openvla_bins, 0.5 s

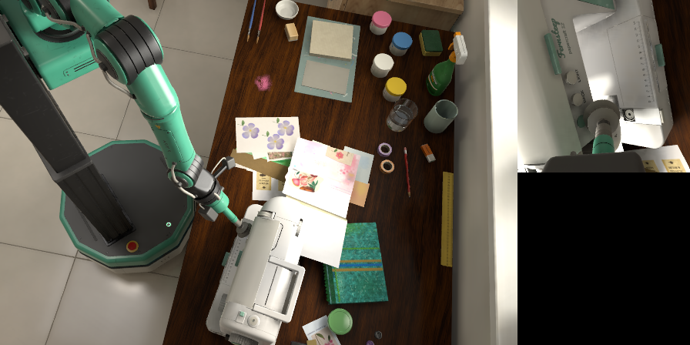R -32 154 1210, 47 59 66, -74 -14 66, 40. Camera 2123, 7 -40 -92

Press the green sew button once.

119 119 120 127 127 130 255
